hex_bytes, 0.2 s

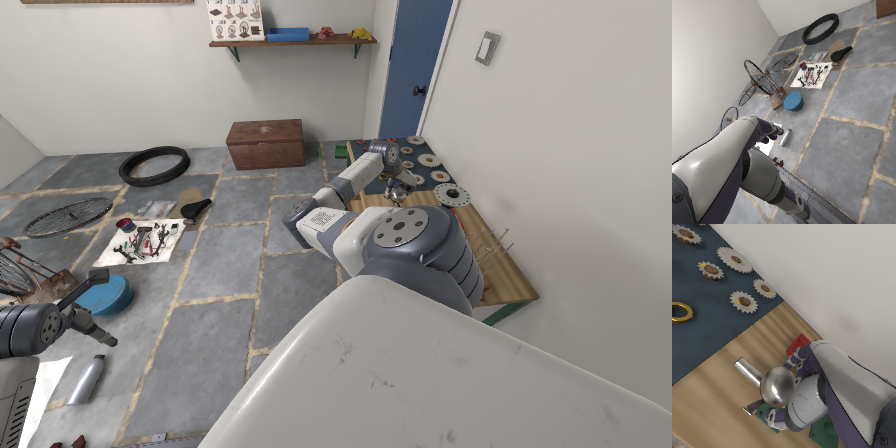R 235 560 642, -2 100 0, 96 2 27, 41, tips 15 9 124, 15 86 126, 6 43 69, -9 40 61, -21 40 56. L -526 519 154, 0 100 0, 88 0 -48, 96, tips 15 12 123, 21 -106 124, 4 -106 125, -13 -107 122, -28 -104 102. Base. Head -61 49. Camera 662, 0 75 66, 100 0 0

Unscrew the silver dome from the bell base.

8068077F87F2817D129318008008008008008008007FF8107F47FF8197FE7F2817800800800800800800000800800800800800800800800800800800800800800800800800800800800
